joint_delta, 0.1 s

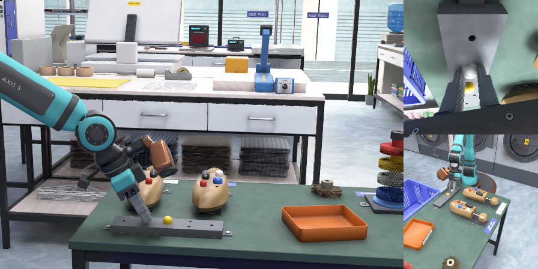R joints -16 -7 130 -3 28 5, 608 148 37, 47 10 -88, -22 98 0, 18. Camera 788 -1028 489, -5 98 -22, 100 5 2

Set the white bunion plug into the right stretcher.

R500499498500503500482
